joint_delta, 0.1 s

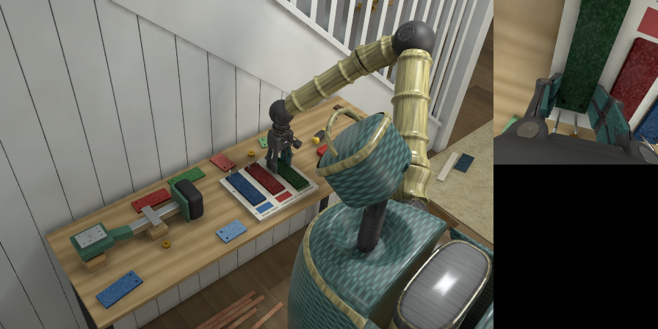R joints 146 44 9 118 -64 -48 44, 623 -394 35, -1 0 -100, 15 99 0, 55. Torso joints 579. Camera -238 686 1289, 51 -53 -68, -72 -69 1

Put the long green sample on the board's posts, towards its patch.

R511500500500509491495490
